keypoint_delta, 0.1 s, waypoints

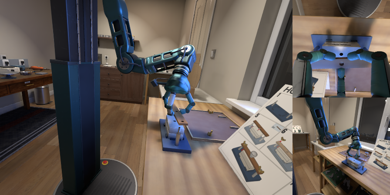R 132 213 521, 2 100 -1, 51 0 86, 36, tips 0 -24 136, 22 13 136, -26 15 136. Base. Camera 309, 3 29 96, 100 -9 0

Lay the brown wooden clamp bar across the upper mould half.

R499504498501500516488500489t500505498i496502499m510494496 B500500500
